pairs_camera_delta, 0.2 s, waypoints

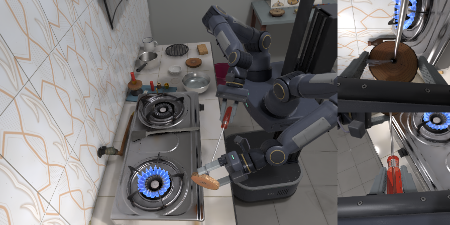R 218 24 899, -21 98 6, -90 -22 37, 25. L 126 215 781, -88 42 21, 45 63 63, 92. Base. Camera 932, -11 -72 -69

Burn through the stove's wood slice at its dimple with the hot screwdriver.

R: position x=-4 y=+7 z=-6 rotation rx=-0.1 ry=+0.0 rz=+0.1 grip=-25 | L: position x=+0 y=+0 z=+0 rotation rx=+0.1 ry=+0.0 rz=+0.0 grip=-10 | base forward=+0 left=+0 turn_left=+0.0
